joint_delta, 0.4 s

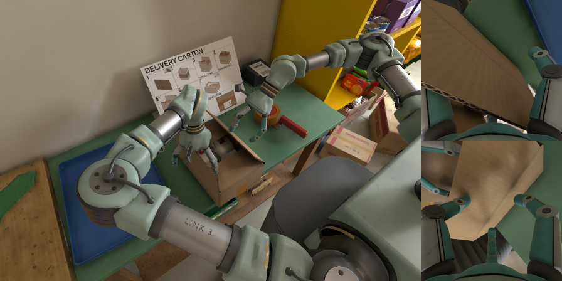R joints 98 35 -102 106 -77 50 -46, 479 2 141, -1 67 -74, 2 -74 -67, 87, tips 0 -50 146, 45 26 147, -45 26 147. L joints 106 39 -104 106 -109 98 109, 479 181 123, 0 -1 -100, 28 96 -1, 136, tips 0 76 147, 66 -38 146, -66 -38 147. Torso joints 272. Base. Camera 103 377 733, 52 -35 -78, -57 -82 -2

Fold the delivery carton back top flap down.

R464474481491467458526503t500496500i500500500m500500500 L499497497498497500501498t500501500i497499501m500499500 B500500500
